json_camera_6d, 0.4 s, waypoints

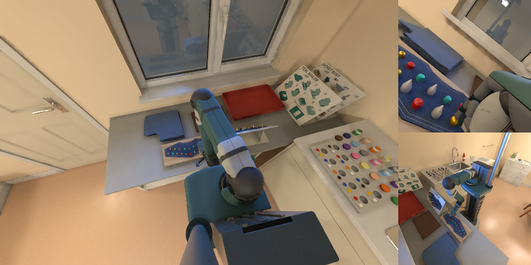R -3 116 959, -18 28 94, -28 -93 22, 0, tips 21 44 80, 17 48 125, 6 43 74. Base. Camera 934, 0 -51 -86
{"arm": {"position": [-0.003, 0.116, 0.959], "rotation": [-0.941, 0.228, -0.249, -0.285, -0.933, 0.221], "gripper": 0.000, "thumb": [0.021, 0.044, 0.080], "index": [0.017, 0.048, 0.125], "middle": [0.006, 0.043, 0.074]}, "base": [0.000, 0.000, 0.000]}

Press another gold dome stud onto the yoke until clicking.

{"arm": {"position": [-0.002, 0.107, 0.941], "rotation": [-0.942, 0.230, -0.244, -0.287, -0.929, 0.233], "gripper": 0.000, "thumb": [0.022, 0.045, 0.080], "index": [0.017, 0.048, 0.124], "middle": [0.006, 0.043, 0.075]}, "base": [0.000, 0.000, 0.001]}
